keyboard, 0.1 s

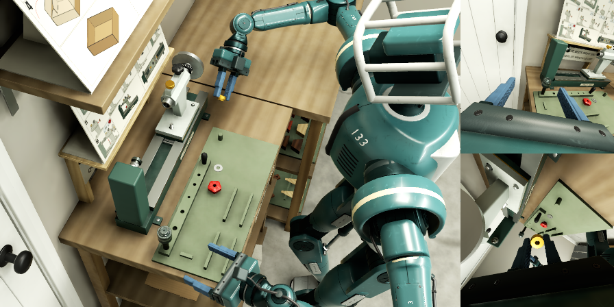R 21 1159 1065, -25 59 -77, 78 60 21, 26. L -21 1127 520, -81 26 52, 54 1 84, 86. Base. Camera 1324, 3 80 59, 100 -4 0

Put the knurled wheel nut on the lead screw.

R> a5 r7 w22 k5 j2 x26
